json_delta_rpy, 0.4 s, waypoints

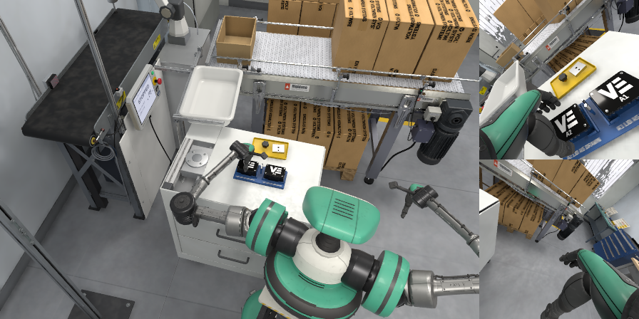R 453 -205 200, 0 0 -100, 100 0 0, 96, tips 15 -12 123, 21 106 124, 4 106 125, -13 107 122, -28 104 102. L 423 471 75, 0 0 -100, -97 -24 0, 76, tips 15 -1 125, 21 -92 125, 4 -92 125, -13 -93 122, -27 -90 109. Base. Camera -559 -17 1433, 56 30 -77, 49 -87 1

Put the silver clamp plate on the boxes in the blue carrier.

{"left": {"position": {"x": -0.2, "y": -0.6, "z": 42.2}, "rotation": {"roll": 0.0, "pitch": 0.1, "yaw": -0.1}, "thumb": {"thumb_x": 0.2, "thumb_y": -0.2, "thumb_z": 0.0}, "index": {"index_x": 0.0, "index_y": -0.2, "index_z": 0.0}, "middle": {"middle_x": 0.1, "middle_y": -0.2, "middle_z": 0.0}, "ring": {"ring_x": 0.0, "ring_y": -0.2, "ring_z": 0.0}, "little": {"little_x": -1.0, "little_y": -3.4, "little_z": -1.7}}, "base": {"forward": 0.0, "left": -0.1, "turn_left": 0.0}}
